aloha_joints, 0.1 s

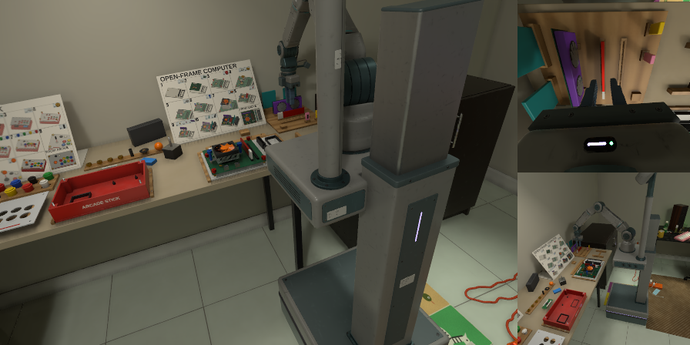R joints 15 49 9 88 -8 44 -96, 633 -69 87, 0 0 -100, -100 -5 0, 24. Torso joints 538. Base. Camera -582 492 544, 82 -25 -52, -35 -93 -11
[0.263, 0.852, 0.161, 1.529, -0.144, 0.776, -1.671, 0.22, 0.538, 0.000, 0.000, 0.000]

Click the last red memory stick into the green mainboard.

[0.253, 0.876, 0.143, 1.517, -0.131, 0.760, -1.614, 0.22, 0.538, 0.000, 0.000, 0.000]
